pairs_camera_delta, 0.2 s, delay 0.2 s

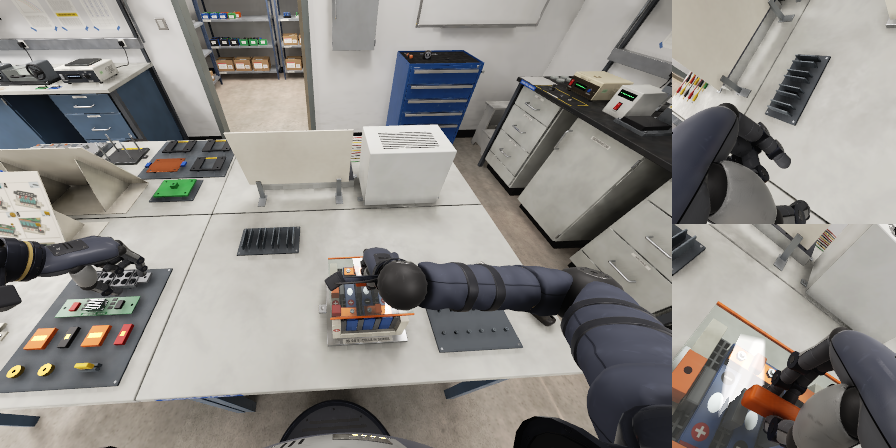R 79 134 577, -2 64 77, -1 -77 64, 11, tips 14 32 124, 24 57 126, 7 58 124, -10 43 56, -22 41 51. L -418 114 479, 0 67 74, -53 63 -57, 19, tips 15 -23 125, 16 -70 125, 6 -43 74, -10 -40 66, -21 -39 59. Base. Camera 674, 0 -67 -74

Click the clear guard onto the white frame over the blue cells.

R: position x=+0 y=-4 z=-6 rotation rx=-0.4 ry=+0.3 rz=-0.3 grip=-11 thumb thumb_x=+3 thumb_y=+21 thumb_z=-7 index index_x=-3 index_y=-11 index_z=-4 middle middle_x=-1 middle_y=-9 middle_z=-4 ring ring_x=+0 ring_y=+0 ring_z=+0 little little_x=+0 little_y=+0 little_z=+0 | L: position x=+0 y=+0 z=+0 grip=-1 thumb thumb_x=+0 thumb_y=+0 thumb_z=+0 index index_x=+0 index_y=+0 index_z=+0 middle middle_x=+0 middle_y=-1 middle_z=+0 ring ring_x=+0 ring_y=+0 ring_z=+0 little little_x=+0 little_y=+0 little_z=+0 | base forward=+0 left=+0 turn_left=+0.0
